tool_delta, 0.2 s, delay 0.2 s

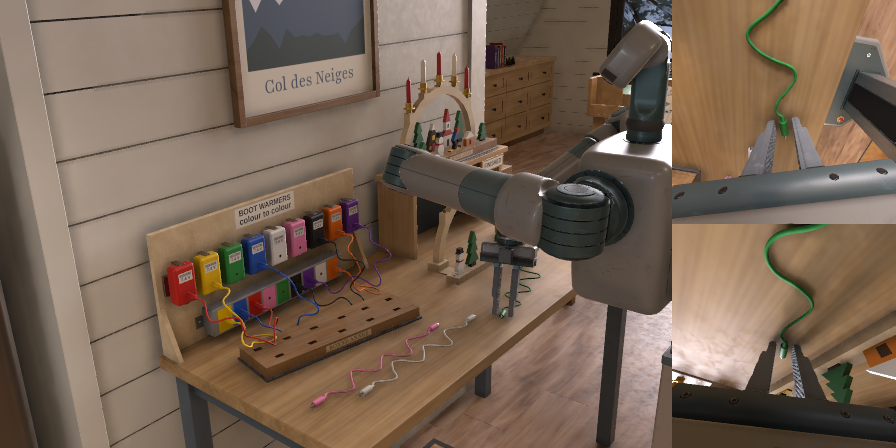R 529 767 1882, 12 87 49, -97 0 24, 26. L 375 769 1527, -12 97 -23, 90 1 -44, 26. Base. Camera 784, -2 32 95, 100 5 0

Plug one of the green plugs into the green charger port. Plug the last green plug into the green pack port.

R500500502500500500474 L501500501500500500474 B500500500
